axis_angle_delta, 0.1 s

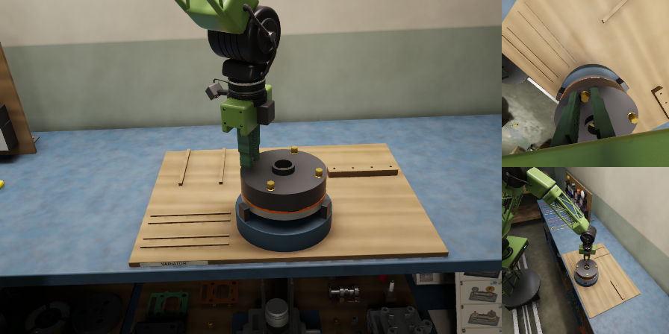R 799 -51 127, 0 0 -100, 99 12 0, 19. Base. Camera 218 -441 538, 71 48 -51, 54 -84 -4

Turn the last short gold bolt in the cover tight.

position: 0.0 0.0 0.0; rotation: 0.00 0.00 1.00 19.8
base: 0.0 0.0 0.0
